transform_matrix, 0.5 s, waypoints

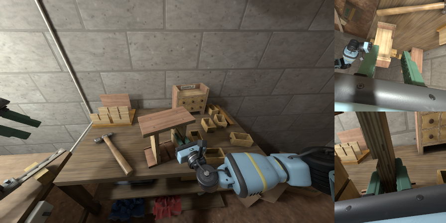R 570 -90 936, 95 31 -1, 31 -95 1, 18. L 472 379 1103, 16 -67 -72, 97 22 1, 40. Base. Head -4 35. Camera 202 -7 1330, 82 -6 -57, -7 -100 0
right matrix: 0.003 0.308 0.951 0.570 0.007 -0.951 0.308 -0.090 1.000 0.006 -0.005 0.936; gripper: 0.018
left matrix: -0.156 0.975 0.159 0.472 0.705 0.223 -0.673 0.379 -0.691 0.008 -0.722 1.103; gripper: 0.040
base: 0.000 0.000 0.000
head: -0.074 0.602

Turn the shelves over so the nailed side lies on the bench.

right matrix: 0.166 0.259 0.951 0.573 -0.531 -0.790 0.308 -0.108 0.831 -0.556 0.006 1.021; gripper: 0.000
left matrix: -0.155 0.975 0.160 0.471 0.705 0.223 -0.673 0.379 -0.692 0.008 -0.722 1.104
head: -0.071 0.602
